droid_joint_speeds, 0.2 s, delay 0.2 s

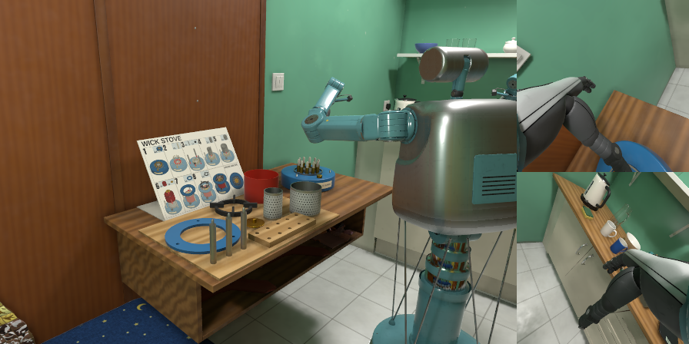R joints 72 99 -38 113 78 -84 44, 424 -521 283, 0 0 -100, 88 -48 0, 96, tips 15 -12 123, 21 106 124, 4 106 125. L joints 86 38 -48 91 46 -98 44, 628 268 245, 1 1 -100, -98 -19 -1, 96, tips 15 36 106, 21 -130 107, 4 -130 109. Torso joints 242. Base. Camera -1010 933 538, 94 -21 -29, -21 -98 2

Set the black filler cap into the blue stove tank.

[-0.01, 0.00, -0.01, 0.00, 0.00, 0.01, 0.00, 0.00, 0.000, 0.000, 0.000, 0.000, 0.000, 0.000, 0.000, 0.000, 0.000, 0.00, 0.34, -0.16, -0.01, 0.35, 0.02, -0.69, 0.01, 0.000, 0.000, 0.000, 0.000, 0.000, 0.000, 0.000, 0.000, 0.000, 0.004, 0.000, 0.000, 0.00]
